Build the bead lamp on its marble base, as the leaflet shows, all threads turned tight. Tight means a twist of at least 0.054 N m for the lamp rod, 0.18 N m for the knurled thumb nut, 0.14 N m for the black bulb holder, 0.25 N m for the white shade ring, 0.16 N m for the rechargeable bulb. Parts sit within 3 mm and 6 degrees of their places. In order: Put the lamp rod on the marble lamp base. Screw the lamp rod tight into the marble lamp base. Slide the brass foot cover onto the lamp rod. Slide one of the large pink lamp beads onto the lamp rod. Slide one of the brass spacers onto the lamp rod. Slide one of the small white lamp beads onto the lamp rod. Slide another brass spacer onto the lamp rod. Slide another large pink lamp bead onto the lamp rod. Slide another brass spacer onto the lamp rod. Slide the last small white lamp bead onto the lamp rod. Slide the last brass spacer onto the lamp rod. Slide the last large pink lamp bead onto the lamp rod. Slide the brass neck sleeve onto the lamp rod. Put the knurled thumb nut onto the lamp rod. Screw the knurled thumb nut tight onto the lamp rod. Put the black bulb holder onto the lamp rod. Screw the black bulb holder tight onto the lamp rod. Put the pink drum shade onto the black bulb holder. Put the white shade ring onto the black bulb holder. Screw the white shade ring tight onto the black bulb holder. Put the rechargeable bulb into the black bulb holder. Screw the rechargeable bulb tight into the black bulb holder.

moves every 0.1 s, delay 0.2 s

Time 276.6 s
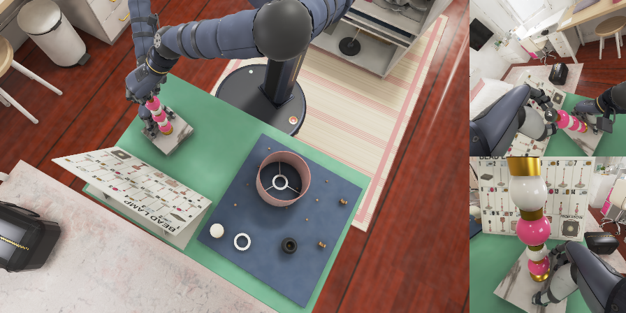C573 R435759360545581463436501423059t515497624i515597625m506543575r490541566l478539559e423687468 L438694357499600500585501553031t515477625i524431625m506430625r490460566l478460559e516606334

L498503500500444499500e465528515
Ri498501500 L499505499501443499500
L499505498501443499500
L499504499500444499500e472513527
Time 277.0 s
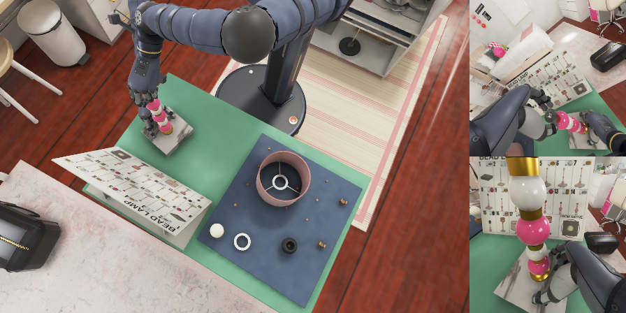C573 R435759360546581463436501423059t515497625i515598625m506543575r490541566l478539559e423687468 L438694357499600500528501596031t515477625i524431625m506430625r490460566l478460559e505613339

Rt492512500 L499503500500444499500e476512526
Ri499501499 L498502499501444499500
Rt492511500 L498503498501453499500
L498504498500474499500
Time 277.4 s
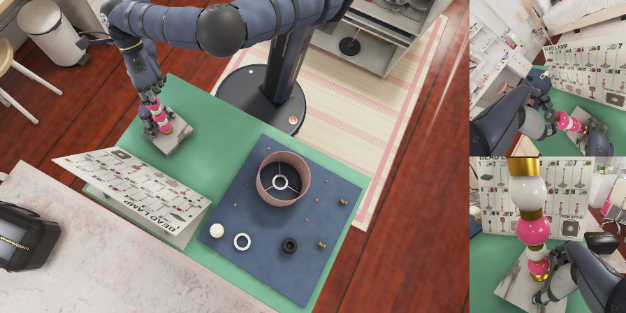C573 R435759360545581463436501423059t515497625i515597626m506543575r490541566l478539559e424687468 L438694357499600499448500585031t515477625i524431625m506430625r490460566l478460559e493620349

L499503498500492500500
hold
Rt492512501
Rt492512501 Lt500494499i500505500m500505500
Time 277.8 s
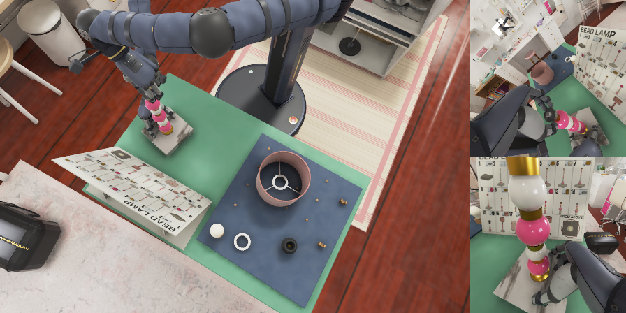C573 R435760360545581463436501423059t515496624i515597625m506543575r490541566l478539559e424687468 L438695357500600499416500554031t515477625i524431625m506430625r490460566l478460559e489626352

hold
Ri498501500 L498503498500501500500t500494500i499505500m500505500
Lt500501500i499500500m500505500
L498503498501501500500t500494499i499503499m500502499
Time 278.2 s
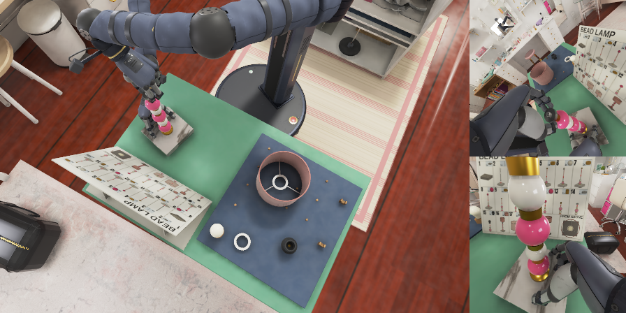C573 R435760360545581463436501423059t515497625i515597625m506543575r490541566l478539559e423687468 L438694357500600499416500555025t515474624i524434625m506434625r490460566l478460559e489626352

L498503498t501486496i499507498m500505497r500500497l501500498
Ri498500500 L498503498500510499500t501484495i499508498m500506497
L498503498500531500500t501486496i499507498m500506498r500500497l501499497
L499502498500548500500t500486496i499508498m500507498r500500497
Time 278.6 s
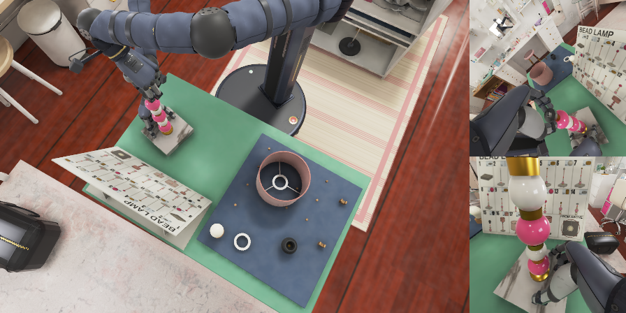C573 R435760360545581463436501423059t515497625i515597625m506543575r490541566l478539559e423687468 L438694357499600500417500556023t515473624i524435625m506435625r490460565l478460559e490626352

L499502497500555500500t500485496i499509498r500500497l500500498
L499503497500556500500t501483495i499510497m500508497r500500497l500500498e524479479
Rt492511500 L498503498500556500500t501481494m500509496r500500497l500500498
L498502498500556499500l500499498e532484474
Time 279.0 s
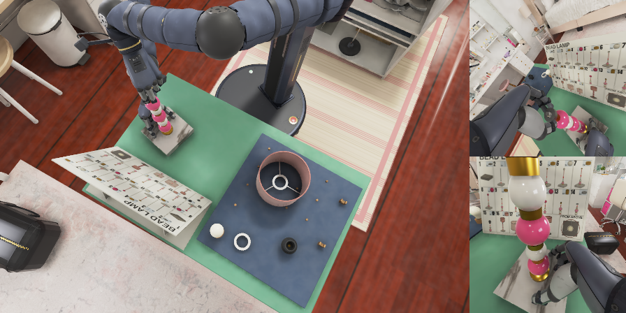C573 R435759360545581463436501423059t515497625i515597626m506543575r490541566l478539559e423687468 L438695357500600500464500593022t516472624i524435625m506435625r490460562l479460556e495620346

L499502498501556499500m499509497r500499497l500499498
L499503498501555500500l500499498e540494470
L498503498501555500500
Ri498501499 L498502498500554500500i498510497r499499499l500499498e540501475
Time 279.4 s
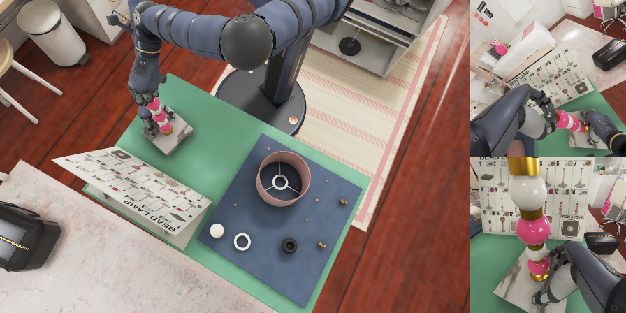C573 R435760360545581463436500423059t515497624i515597626m506543575r490541566l478539559e424687468 L438695357500600500545500589022t515472624i524436625m506435625r490460558l478459553e508614335

Rt493512501 L499502498500548500500
L499503498501543500500e525496489
L498503498502538500500r500498499
Rt493513501 L498503498501533500500
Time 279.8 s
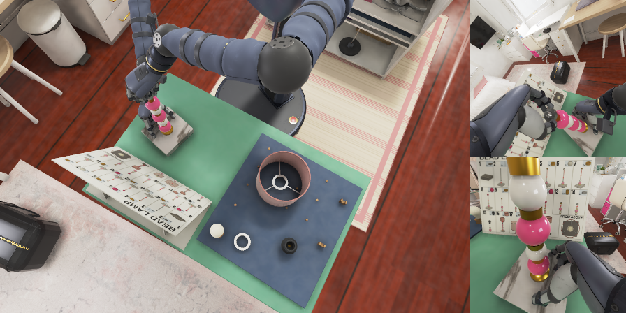C573 R435760360545581463436500423059t515496624i515597625m506543575r490541566l478539559e424687468 L438695357500600499595500532021t516472624i524435625m505435625r490459557l478458551e524615325

L498503498501529500500e509512492
L498502498501529500500e510529487
L498502498500531500500e509544485
L498503498500533500500e503548489
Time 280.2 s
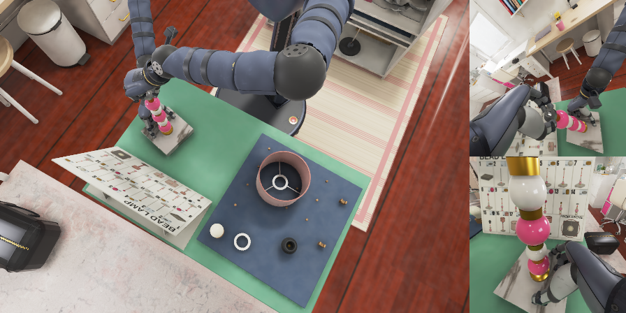C573 R435760360545581463437501423059t515497624i515598625m506543575r490541566l478539559e423687468 L438695357500600500598500482021t515472624i524435625m505435625r490457556l478458550e529616322

L498503498500535500500
L498503498500539500500
L498503498500546499500
Ri498500500 L498503498500551499500
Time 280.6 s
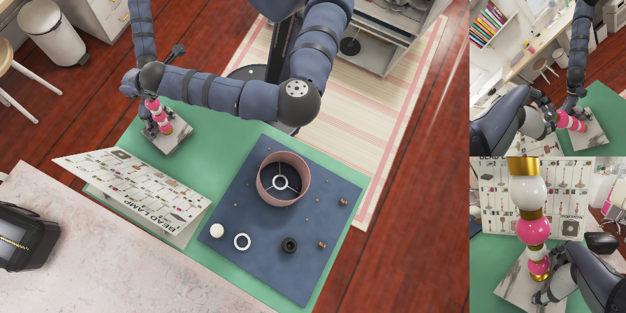C573 R435760360545581463437501423059t515497624i515598625m506543575r490541566l478539559e423687468 L438695357500600500579500439021t515472624i524435625m505435625r490457556l478458550e530635317

L498503498500554500500e458510522
L498503499500556500500
L498503499500557500500e449500536
L498503498499557499500t500481494
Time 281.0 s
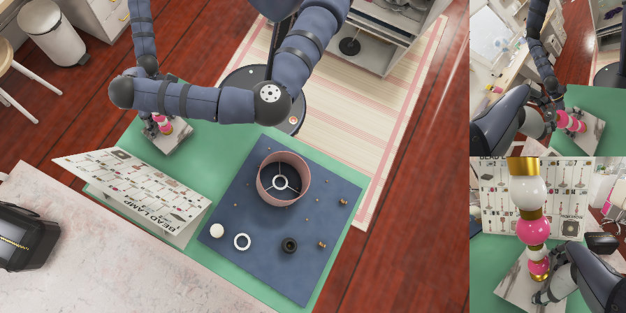C573 R435760360545581463437500423059t516497624i515597625m506543575r490541566l478539559e423687468 L438695357499600500509500400021t516472624i524435625m505435625r490457556l478458550e511644327

L498503498498557499500
L498503499498556500500e463491539
L498502499499554500500e472478536
Rt493513501 L499502498498547499500e479473529
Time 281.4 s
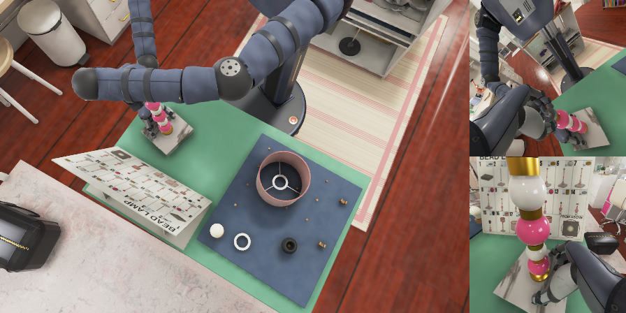C573 R435760360545581463437500423059t516497625i515597625m506543575r490541566l478539559e424686468 L438695357499600501440500420021t515472624i524436625m505436625r490457556l478458550e497644339

L499502498498528499500
hold
L499502497499502500500
hold
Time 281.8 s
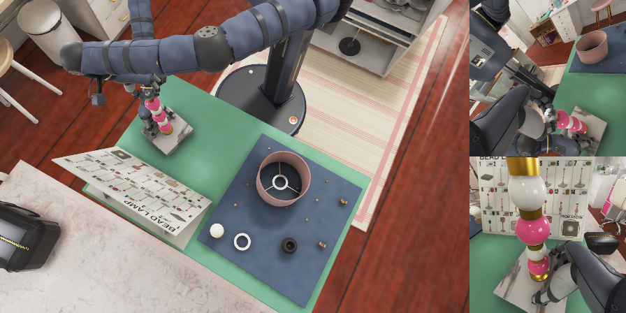C573 R435760360545581463437500423059t516497625i515597625m506543575r490541566l478539559e423687468 L438695357500600501404501472021t516473624i524436625m505436625r490457556l478458550e489637350

Rt493513501 L498502498
Ri497501500
Rt493512501 Lt499486496i499507498m500505498
Lt500496499i500502499m500502499
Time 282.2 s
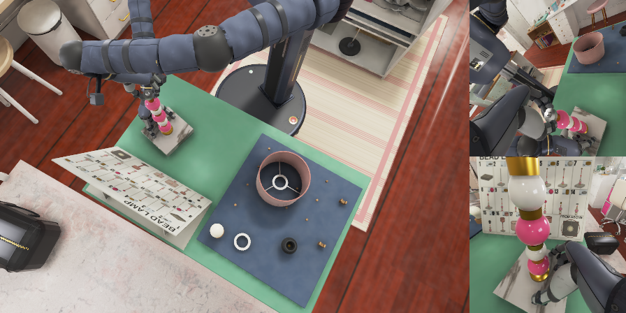C573 R435760360545581463437500423059t516497625i515597625m506543575r490541566l478539559e423687468 L438695357500600501404501472021t516473624i524436625m505436625r490457556l478458550e488637351

Lt500501500i500499500m500499500
L498502498499499500500t500502500i500498500m500498500
L498502497499493500500t500503500i500496500m500496500
Rt493511501i498501499 L498503497499474500500i500497500m500497500e507500490
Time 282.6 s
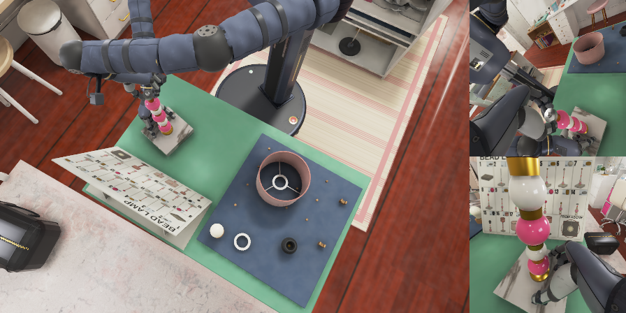C573 R435759360545581463437500423059t516497625i515597626m506543575r490541566l478539559e423687468 L438695358500600501404501473024t516474624i524435625m505436625r490457556l478458550e488637351

Rt493510500 L498503497499454500500
L499503496500445500500t499500500i500499500m500498500r500501502l500501501e528499465
L500503496500444500500r500502506l501502505e537496459
Rt493510501i498501499 L499502497500443500500i500499500m501498500r500501505l501503505e543493458
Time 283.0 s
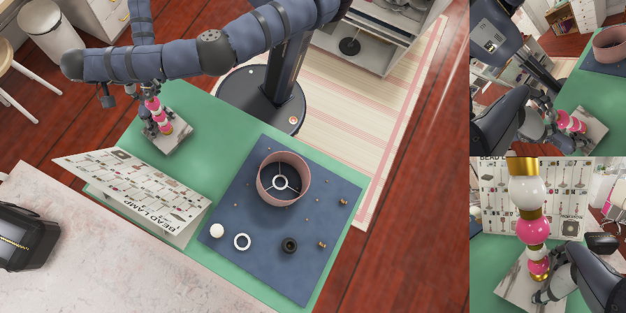C573 R435760360545581463437500423059t516497625i515597626m506543575r490541566l478539559e423687468 L438695358500600500426500432030t516477624i524432625m505432625r490457556l478458550e494638342

Rt493510501 L498502498500443501500r500501503l501502505e547490460
L499502498501443501500r500502504l500500503
L499502498501443501500l500500503e548482471
L499502497501444501500r500501503
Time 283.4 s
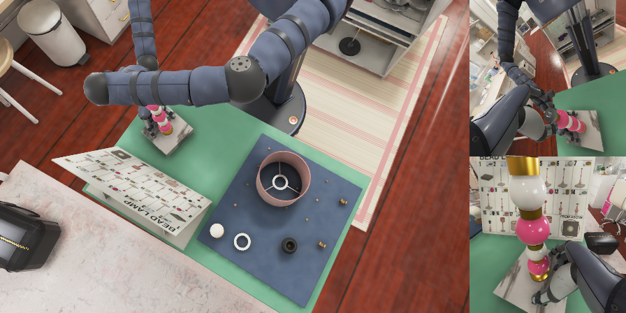C573 R435760360545581463437500423059t516496625i515597625m506543575r490541566l478539559e423687468 L438695357500600499489499401031t515477624i524431625m506430625r490459561l479461556e508636330

L499502498501446501500r500500502e533465490
Ri497501500 L499502499501452501500l500500501
L499502499500458501500r500499501
L499503499500463500500e494439527
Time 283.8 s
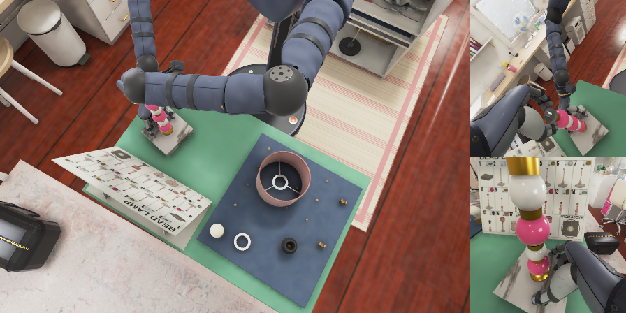C573 R435760360545581463437500423059t516496625i515597625m506543575r490541566l478539559e423687468 L438695357501600500565499424031t515477624i524430625m506430625r490461565l478461558e525626321

Rt493509500 L498502499500472500500
L498502498500481500500
L499503498500485500500e491474523
L500502497500486500500e496486514
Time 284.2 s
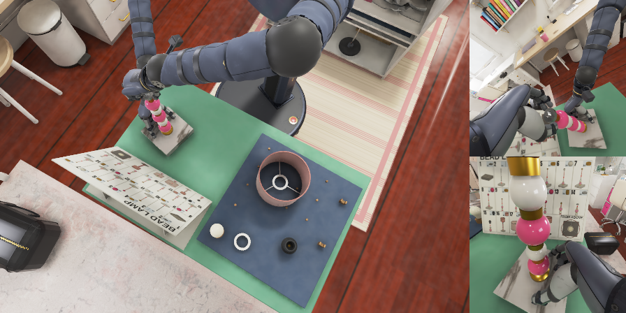C573 R435759360545581463437500423059t516497625i515597626m506543575r490541566l478539559e424687468 L438695357500600500595500468031t515477624i524430625m506430625r490460566l478461559e523604330

Ri498501499 L500503497501486500500e498492508
Rt493510501i498501499 L498502498501486500500e499495505
L498503499500486499500
Rt493511501 L498503499500484499500e502506494
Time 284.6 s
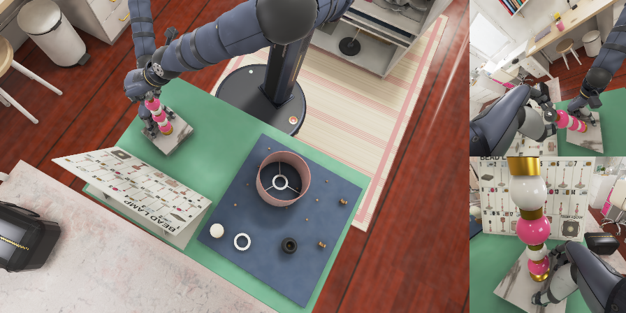C573 R435760360545581463437500423059t516496624i515597625m506543575r490541566l478539559e424687468 L439695357500600500600500491031t515477624i524430625m506430625r490460566l478461559e520596338

L498503499500473500500e503516486
Rt493511501 L498503498500460500500
L498502498500451501500e484520497
L497502499500447500500e477530497
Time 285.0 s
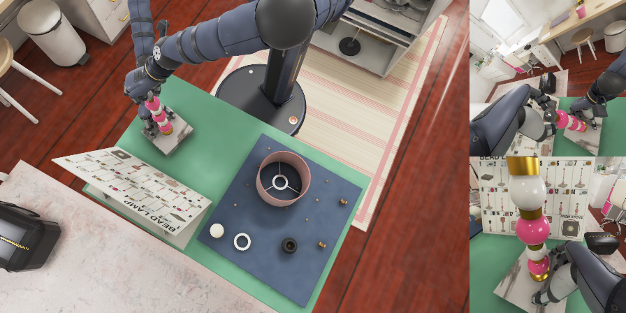C573 R435760360545581463437500423059t516497624i515598625m506543575r490541566l478539559e423687468 L438695357501600500599499517031t515477624i524430625m506430625r490460566l478461559e521599335

Ri498500500 L498503498500444500500
L499504498500443499500e464519519
L498503500500444499500e466530515
L499504500501444499500
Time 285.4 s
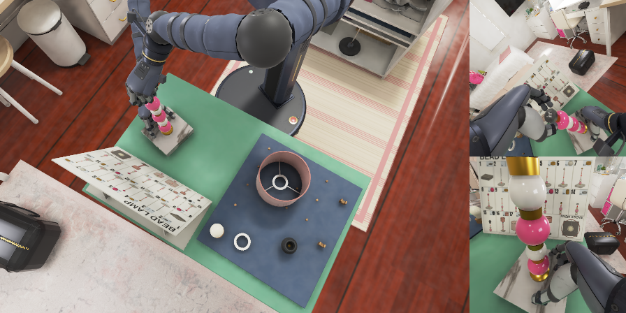C573 R435760360545581463437500423059t516497625i515598625m506543575r490541566l478539559e423687468 L438695357499600500560500580031t515477624i524430625m506430625r490460566l478461559e511609335

L500505498501443499500
L499504499501443499500e473514526
Rt493510500 L498503500501444499500e477514524
Ri498500500 L498502499500445499500
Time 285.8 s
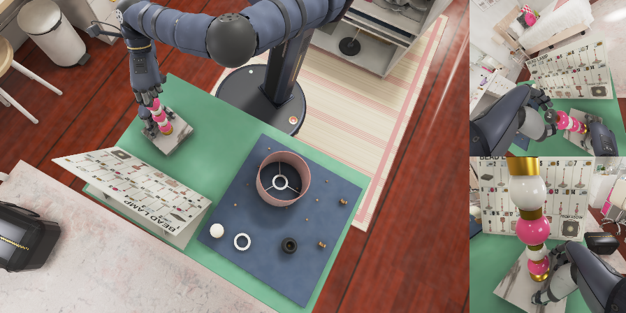C573 R435760360545581463437500423059t516497625i515597625m506543575r490541566l478539559e423687468 L438695357499600500480500598032t515477624i524430625m506430625r490460566l478461559e498620343

L499503498500459499500e487512514
L499503498500481499500
hold
Rt493511501 L498503498501500500500
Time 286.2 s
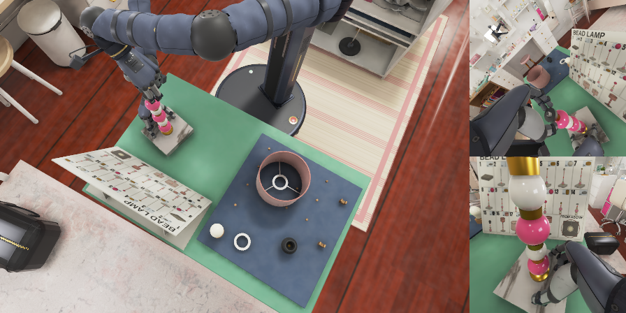C573 R435760360545581463437500423059t516496624i515597625m506543575r490541566l478539559e424687468 L438695357500600500419500558032t515477624i524430625m506430625r490460566l478461559e490627351

Rt493511501 L498503498
Rt493512501
Lt500495500i500504500m500505500
L498503498500501500500
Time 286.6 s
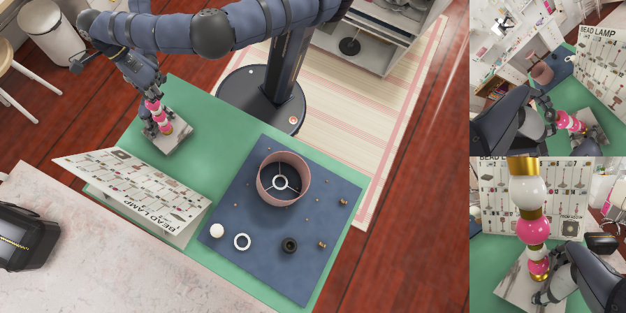C573 R435760360545581463437500423059t516496624i515597626m506543575r490541566l478539559e424687468 L438695357500600500416500554032t515477624i524430625m506430625r490460566l478461559e489627352

Li500504500
Rt493513501 L498502498500501500500t500501500i499500500m500505500
Lt500495499i499502499m500502499
Ri499499500 L499503498500501500500t501487497i499506499m500505498r500500498l501500498
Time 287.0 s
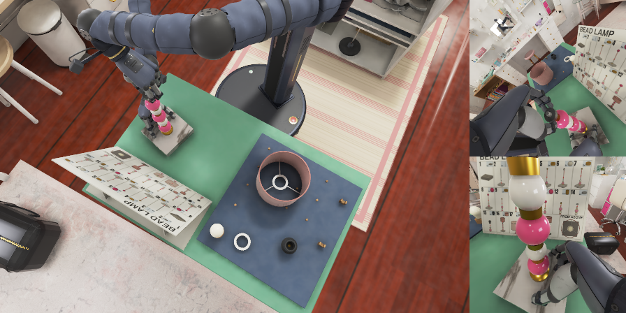C573 R435760360545581463437500423059t516497624i515598626m506543575r490541566l478539559e424687468 L438695357500600500417500555025t515474624i524433625m506434625r490460566l478461559e489627352

L498503498500515500500t502482495i499508498m499507497r500500497
L498503497500537500500t501487497i499506499m500506498l501499497
L499503497500552500500t501487497i499507498m500507498r500500497e517475486
L499502497500556500500t500486496i499508498r500500497l500500498
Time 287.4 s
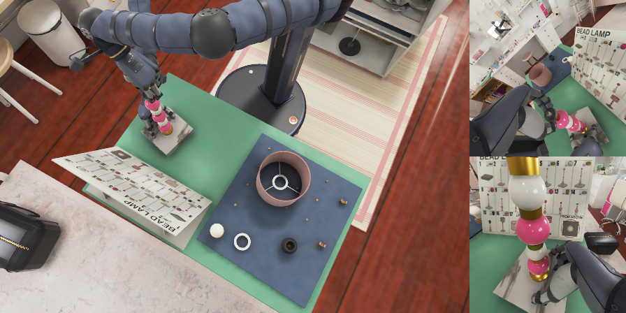C573 R435760360545581463437500423059t516497625i515597626m506543575r490541566l478539559e424687468 L438695357500600499422500563023t515472624i524434625m506435625r490460564l479461558e490626351

L499502497500556499500t501484495i499509498m500508497l500500498
L498503498501556499500t501481494i499509497m500509496r500500497l500500498e530492470
Ri498498500 L498503498501555500500i499509497l500499498
L498503498501555500500r500499497l500499498
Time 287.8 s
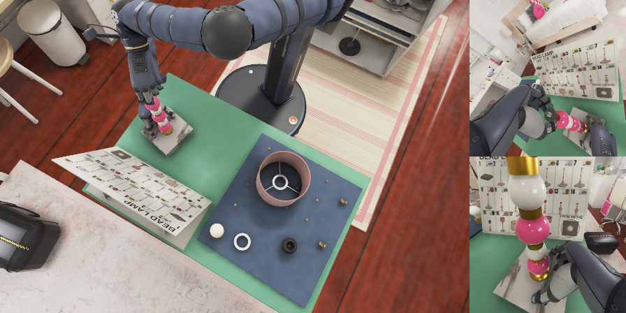C573 R435760360545581463437501423059t516497625i515598625m506543575r490541566l478539559e423687468 L438695357500600499490500600022t516472624i524434625m506435625r490460561l479460555e498617343

Rt492512501 L498502498500556500500l500499498
L498502498500556500500e543502471
L498503499500553500500r500499499l500499498e539501477
Ri498498500 L498503499501548500500
